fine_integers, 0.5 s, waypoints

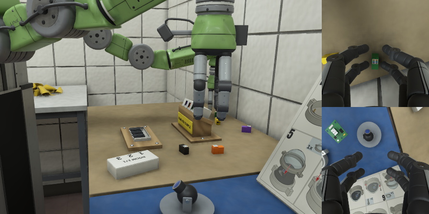R 549 -298 196, 0 0 -100, 0 100 0, 45, tips 18 -31 147, 18 30 147, -18 30 147, -18 -30 147. L 603 347 29, -1 0 -100, 4 100 0, 23, tips 18 20 146, 18 -19 146, -18 -19 146, -18 18 146. Base. Camera 526 -749 303, -13 96 -24, 99 14 1
54883,-29849,19622,3,-31402,10,4512,1842,-3077,14669,1842,3036,14665,-1842,3036,14665,-1842,-3028,14665,60335,34727,2856,-693,-31344,5,2310,1843,1964,14603,1842,-1947,14575,-1842,-1948,14575,-1842,1831,14605,0,0,0

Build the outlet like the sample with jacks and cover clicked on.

54891,-29852,19616,3,-31411,7,4488,1842,-3092,14713,1842,3095,14628,-1842,3095,14628,-1842,-3008,14628,60354,34713,2178,-703,-31348,-12,743,1843,1172,14529,1842,-898,14414,-1842,-917,14408,-1842,733,14440,-14,-31,0
